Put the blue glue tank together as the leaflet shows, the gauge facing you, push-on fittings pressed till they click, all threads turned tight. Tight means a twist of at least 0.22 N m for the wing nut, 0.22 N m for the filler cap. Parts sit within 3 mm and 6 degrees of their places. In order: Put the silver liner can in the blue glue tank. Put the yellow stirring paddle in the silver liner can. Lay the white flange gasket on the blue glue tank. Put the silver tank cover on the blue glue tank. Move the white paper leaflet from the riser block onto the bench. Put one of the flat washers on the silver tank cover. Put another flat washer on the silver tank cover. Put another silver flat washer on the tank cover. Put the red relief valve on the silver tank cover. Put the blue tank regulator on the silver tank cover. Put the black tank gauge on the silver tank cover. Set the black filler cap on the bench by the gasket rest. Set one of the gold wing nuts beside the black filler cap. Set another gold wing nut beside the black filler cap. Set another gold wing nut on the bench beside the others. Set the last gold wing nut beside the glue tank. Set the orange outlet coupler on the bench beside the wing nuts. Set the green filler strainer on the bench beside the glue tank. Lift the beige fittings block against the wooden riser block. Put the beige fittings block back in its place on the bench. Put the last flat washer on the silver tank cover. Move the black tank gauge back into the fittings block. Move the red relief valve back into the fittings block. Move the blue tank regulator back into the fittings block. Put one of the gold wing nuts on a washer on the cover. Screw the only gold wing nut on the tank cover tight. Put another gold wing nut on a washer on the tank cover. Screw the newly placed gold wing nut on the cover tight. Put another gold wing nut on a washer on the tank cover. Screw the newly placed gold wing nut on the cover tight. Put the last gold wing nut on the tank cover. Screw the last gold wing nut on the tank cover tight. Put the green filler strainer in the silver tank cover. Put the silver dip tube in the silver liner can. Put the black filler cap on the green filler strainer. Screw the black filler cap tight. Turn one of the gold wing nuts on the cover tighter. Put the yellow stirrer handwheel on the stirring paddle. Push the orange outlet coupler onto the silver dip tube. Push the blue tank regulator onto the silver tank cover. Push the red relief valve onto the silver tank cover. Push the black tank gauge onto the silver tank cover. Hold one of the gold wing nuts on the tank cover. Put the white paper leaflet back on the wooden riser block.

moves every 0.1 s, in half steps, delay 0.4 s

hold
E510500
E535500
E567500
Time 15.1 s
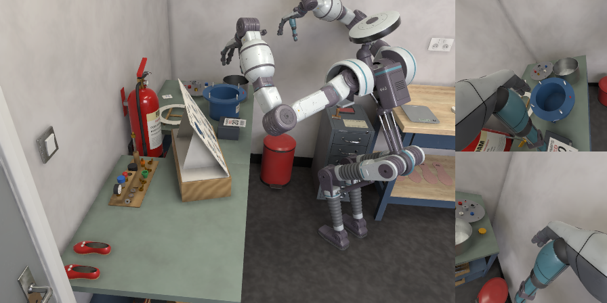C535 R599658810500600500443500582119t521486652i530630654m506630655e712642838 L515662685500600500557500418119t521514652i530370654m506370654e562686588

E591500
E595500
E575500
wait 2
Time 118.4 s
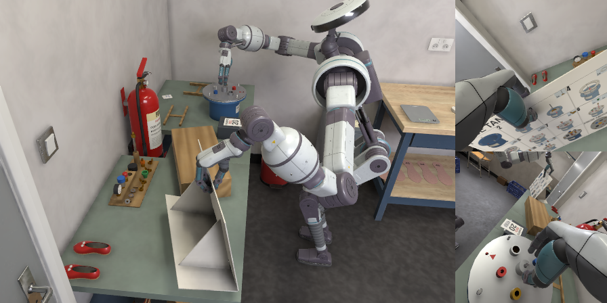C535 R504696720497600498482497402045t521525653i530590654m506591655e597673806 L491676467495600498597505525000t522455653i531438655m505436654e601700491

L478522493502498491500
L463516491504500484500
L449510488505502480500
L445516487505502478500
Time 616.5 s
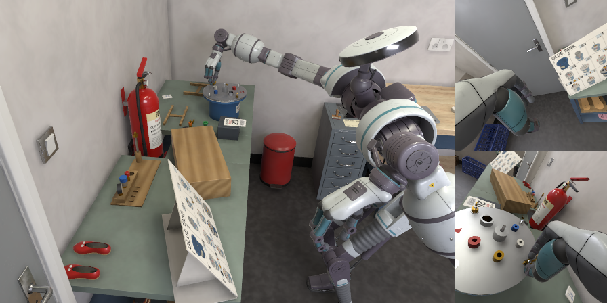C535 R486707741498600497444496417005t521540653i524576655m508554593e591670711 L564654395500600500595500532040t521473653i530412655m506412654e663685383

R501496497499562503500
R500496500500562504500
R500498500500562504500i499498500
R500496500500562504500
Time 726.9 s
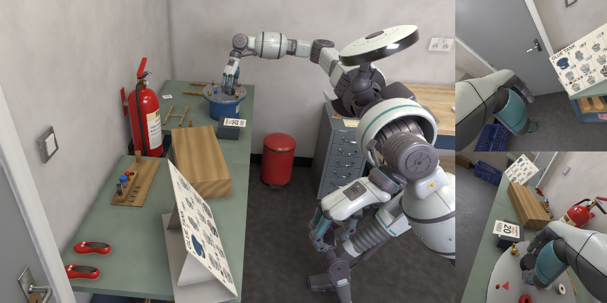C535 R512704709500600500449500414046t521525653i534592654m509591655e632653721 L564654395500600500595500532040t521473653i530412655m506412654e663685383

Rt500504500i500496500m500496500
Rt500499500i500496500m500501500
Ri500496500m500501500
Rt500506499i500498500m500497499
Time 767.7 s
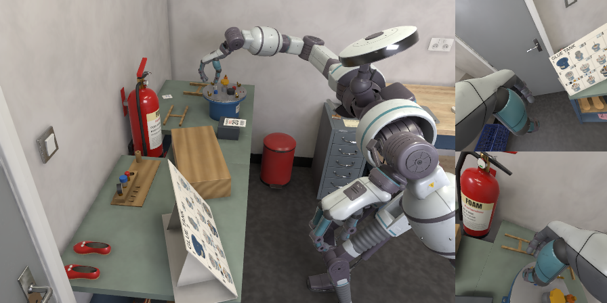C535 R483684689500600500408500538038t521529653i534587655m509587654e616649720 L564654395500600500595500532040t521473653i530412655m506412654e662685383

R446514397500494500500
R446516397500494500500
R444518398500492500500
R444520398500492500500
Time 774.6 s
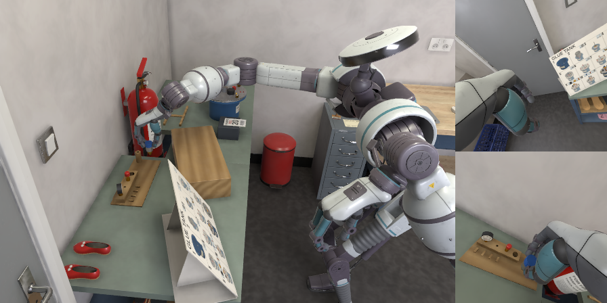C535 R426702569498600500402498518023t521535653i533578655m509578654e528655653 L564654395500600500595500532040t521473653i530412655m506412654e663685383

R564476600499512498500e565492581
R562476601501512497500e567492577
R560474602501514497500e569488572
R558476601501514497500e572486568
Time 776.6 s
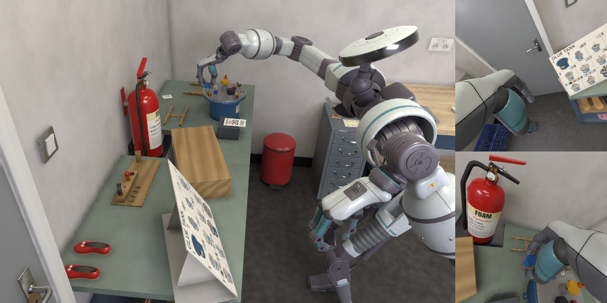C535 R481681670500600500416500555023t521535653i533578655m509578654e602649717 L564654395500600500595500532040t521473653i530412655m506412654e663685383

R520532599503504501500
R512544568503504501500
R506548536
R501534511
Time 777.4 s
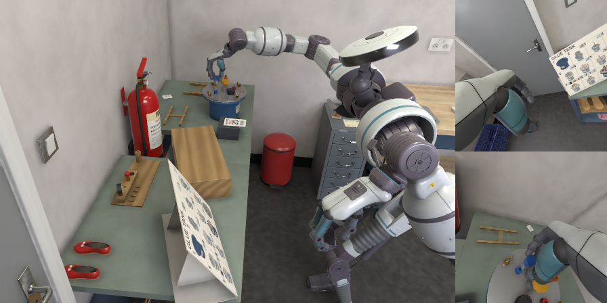C535 R492689711501600500421500561023t521535653i534577655m509578654e625648721 L564654395500600500595500532040t521473653i530412655m506412654e663685383

hold
R496502497
R495506496
R496508497
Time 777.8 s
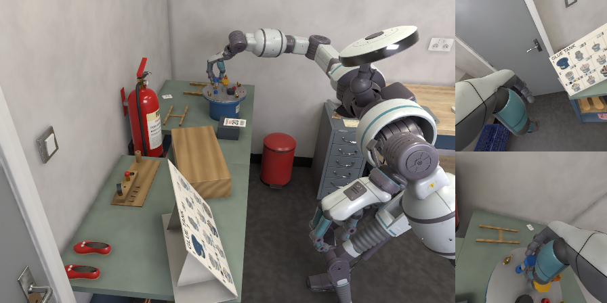C535 R492691711500600501421500561023t521535653i534577655m509578654e625648721 L564654395500600500595500532040t521473653i530412655m506412654e662685383

R498508501
R499508503
R499508503498500501500
R499508503
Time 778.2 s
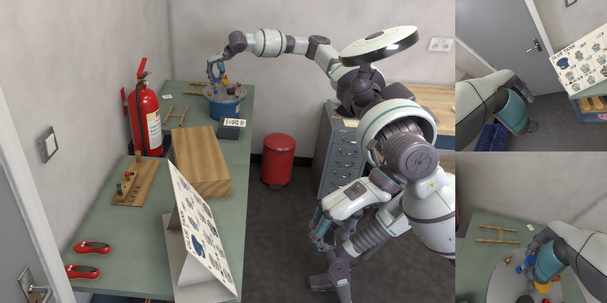C535 R491691711500600501421500561023t521535653i534577655m509578654e625648721 L564654395500600500595500532040t521473653i530412655m506412654e663685383

R499508503
R501508502
R500506500
hold
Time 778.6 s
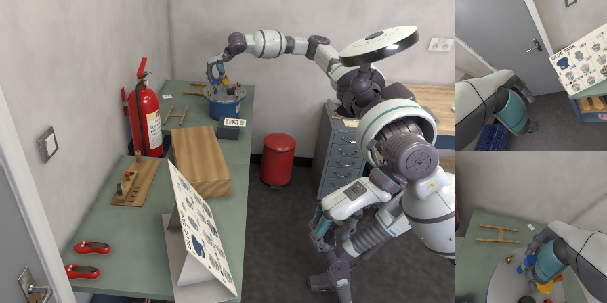C535 R491693711500600500421500561023t521535653i534577655m509578654e625648721 L564654395500600500595500532040t521473653i530412655m506412654e663685383

hold
R502500499
hold
Rt502517495i498489496m500495498
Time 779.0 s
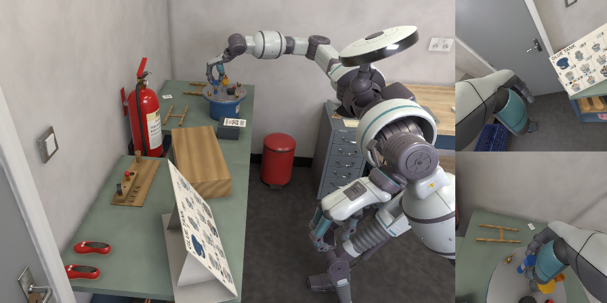C535 R491695712500600500421500561023t521535653i534577655m509578654e625648721 L564654395500600500595500532040t521473653i530412655m506412654e662685383

R500506500t504528490i497483494m500490496
R500512500t504533488i497481493m499487495
R500514500t505534488i497480493m499486495
R500514500i497479493
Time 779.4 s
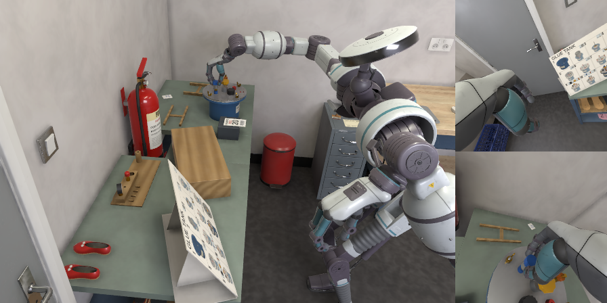C535 R491695712500600500421500561023t521535653i534577655m509578654e625648721 L564654395500600500595500532040t521473653i530412655m506412654e662685383

R500518500
R498520501
R498524501
hold
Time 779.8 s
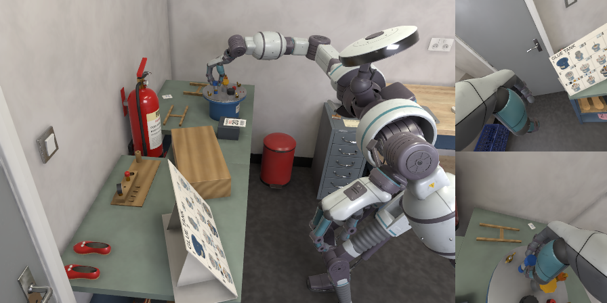C535 R491696712500600500421500561021t521536653i534577654m509577654e626648721 L564654395500600500595500532040t521473653i530412655m506412654e662685383

Rt504534487i496483494m499484493
R498524501
hold
hold
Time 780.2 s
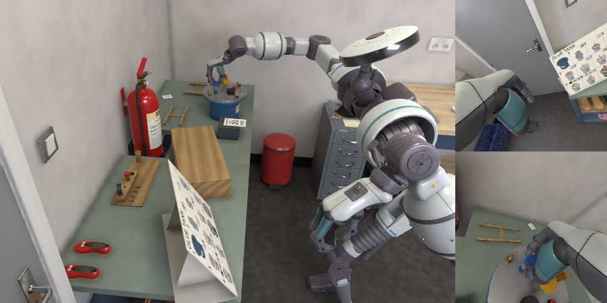C535 R491696711499600500421499561021t521536653i535576654m509577654e626648721 L565654395500600500595500532040t521473653i530412655m506412654e663685383

Rt505536486i497481493m499483493
R499528503t506538485i497480493m499482492
R499534503t506539485
R501538502
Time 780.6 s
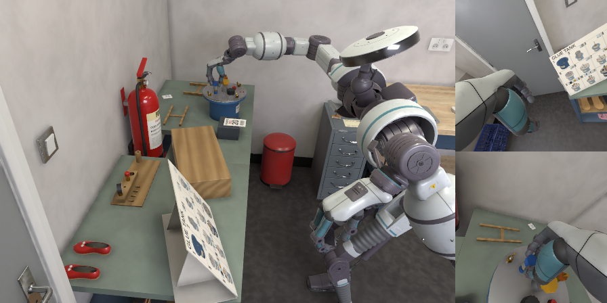C535 R491697711499600500421499561021t520536653i533577655m508577654e626648721 L565655394500600500595500532040t521473653i530412655m506412654e663685383

R499542503
R498544501
R498546501
R498548501
hold
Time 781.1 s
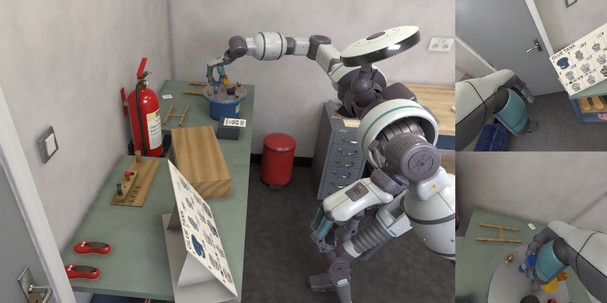C535 R491697711498600500421499561020t520536653i533576655m508577654e626648721 L565654394500600500595500532040t521473653i530412655m506412654e663685383

hold
R496524502
R496504502t504530490i498485495m500486495
R496500502t501510497i499494498m500495498
Rt500500499i500501500m500500499
Rt500500499m500501500
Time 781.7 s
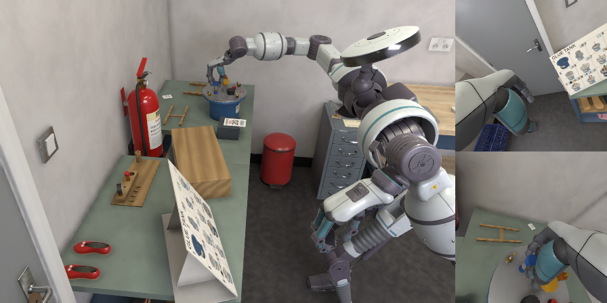C535 R491697711498600500421498561020t520536652i533576655m508577654e626648721 L565655394500600500595500532040t521473653i530412655m506412654e663685383

Rt500501500i500501500m500501500
Rt500501500i500501500m500501500
Rt500499500i500503500m500503500
Rt500498500i499505500m500505500
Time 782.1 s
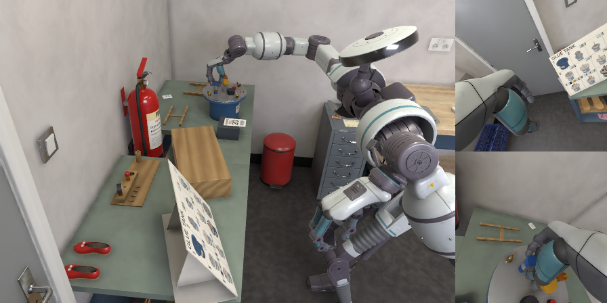C535 R491697712500600500421500561024t520533652i534577655m508578653e626648721 L564654395500600500595500532040t521473653i530412655m506412654e662685383

Rt500497500
Ri500502500m500501500
R500496500t501500500i500502500
R499476498i501502500m501500500
R496452493t502502501i501500500m501500501
R487444473500496500500m501501501
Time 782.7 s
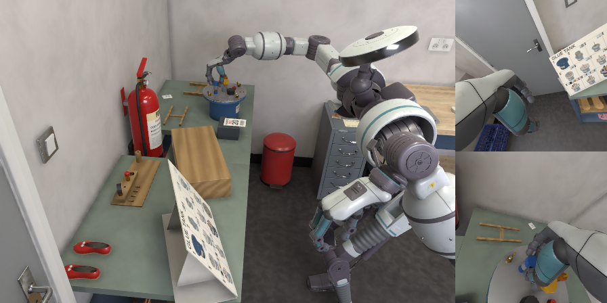C535 R491697712500600500421500561030t519531653i533581655m508582654e625648721 L564654395500600500595500532040t521473653i530412655m506412654e662685383

R477450449t502508499i499495499m501497499
R462466423501494497500t501502500i500499500m501500500
R454480404501492497500
R449494395500490500500m500501501
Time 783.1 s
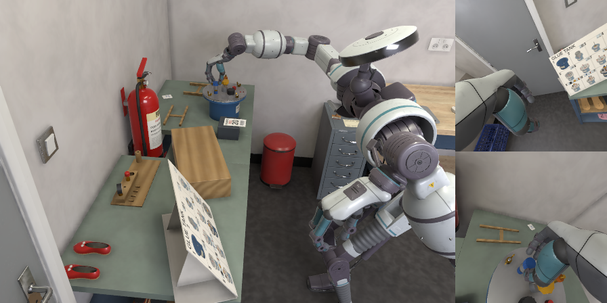C535 R491692711500600500421500561032t520531653i534584655m508583654e625648721 L564654395500600500595500532040t521473653i530412655m506412654e662685383

R450500397500490500500
R450506397500488500500e423504481
R449510398499488498500
R449510398498486501500
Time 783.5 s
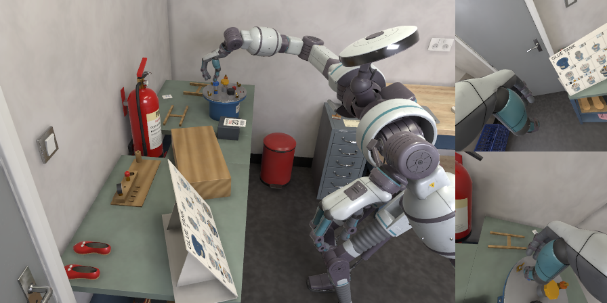C535 R485684700500600500419500558026t522535653i533581654m509582654e614649719 L565654395500600500595500532040t521473653i530412655m506412654e663685383

R449516398498484501500
R448518401500484500500
R448518401500482500500
R447520399500482500500e427508463
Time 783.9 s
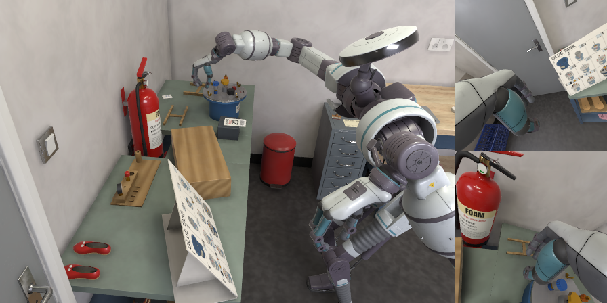C535 R475685679501600501414500552028t522534653i534582655m509582655e598651715 L564654395500600500595500532040t521473653i530412655m506412654e662685383

R445522400498480501500
R444522403498480501500
R447524404498478501500
R444524403500478500500e432512451
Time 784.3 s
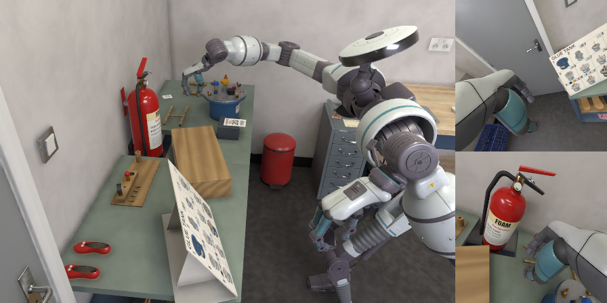C535 R463688655501600500409501540028t522534653i534582655m509582655e582654709 L564654395500600500595500532040t521473653i530412655m506412654e663685383

R444526403500478500500e433508448
R444524403498480501500
R445526405498480501500
R444524406498480501500
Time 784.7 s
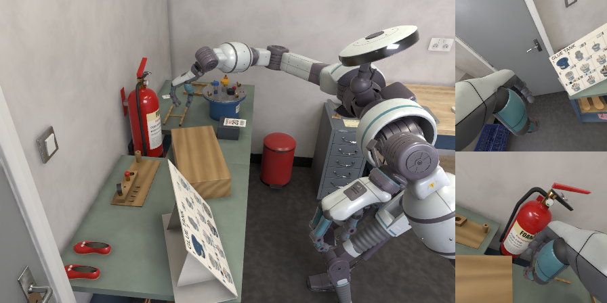C535 R453692638501600500404501529028t522534653i534582655m509582655e567656700 L564654395500600500595500532040t521473653i530412655m506412654e663685383

R444528406500480500500e438512433
R441528405500482500500e441510430
R441526405499482503500e441510425
R442528406499484503500e443514422
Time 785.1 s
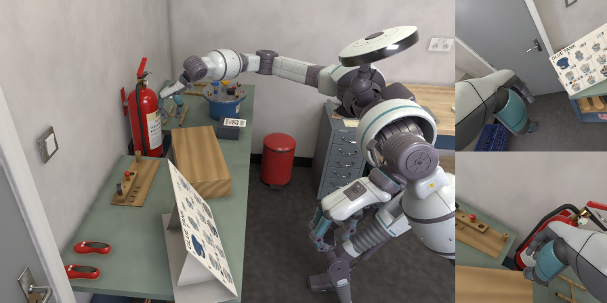C535 R440697615502600500401502512028t522534653i534582655m509582655e553659688 L564654395500600500595500532040t521473653i530412655m506412654e662685383

R440530407499486503500e445514416
R440530407498488501500e450516413
R439532410498488501500e453514410
R439534410501490502500e457512405
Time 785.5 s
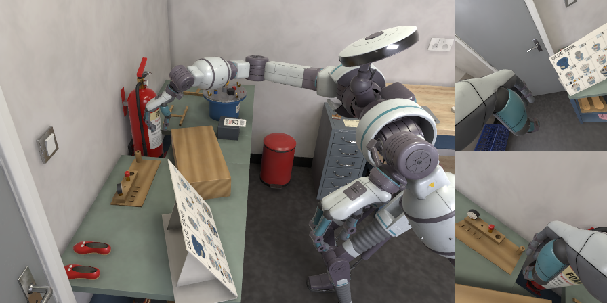C535 R429702596503600500400503499028t522534653i534582655m509582655e540661673 L564654395500600500595500532040t521473653i530412655m506412654e662685383

R438536411501490502500e457510396
R440540412499492503500e463514395
R443548422499492503500e469516398
R458550443
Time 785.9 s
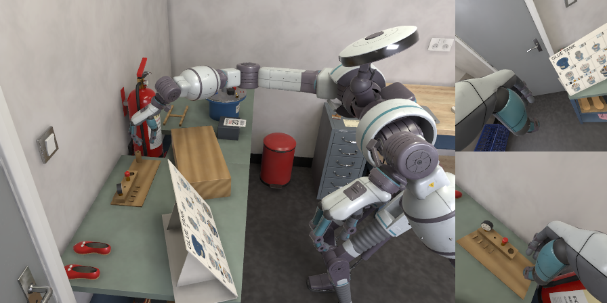C535 R418708579503600499401503490028t522534653i534582655m509582655e529664655 L564654395500600500595500532040t521473653i530412655m506412654e662685383

R474548469501496502500
R489530488
hold
hold
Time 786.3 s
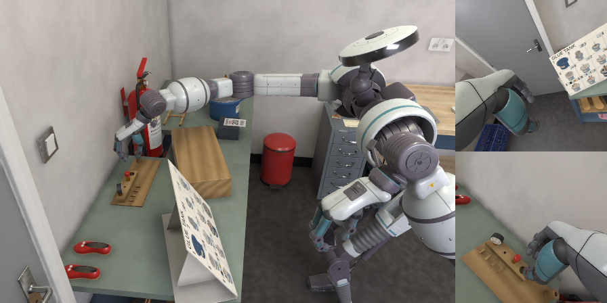C535 R406715561503600499401503483028t522534653i534582655m509582655e521666633 L564654395500600500595500532040t521473653i530412655m506412654e663685383

hold
R499522498500500504500
R497544499498500505500
R500554500
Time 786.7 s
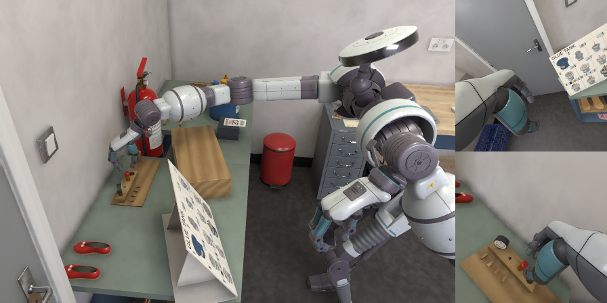C535 R401723554503600500402503480028t522534653i534582655m509582655e520669625 L564654395500600500595500532040t521473653i530412655m506412654e662685383

R498540501499502503500
R499522498
hold
R500498500
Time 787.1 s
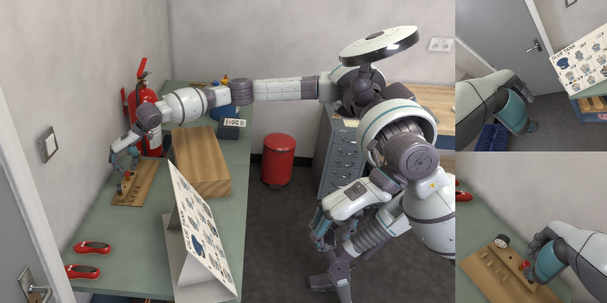C535 R401727554501600500402501480028t522534653i534582655m509582655e520671626 L564654395500600500595500532040t521473653i530412655m506412654e663685383

Rt500502500i500498500m500498500
Rt500505500i500495500m500495500
Rt500505500i500495500m500494500
Rt500505500i500495500m500494500
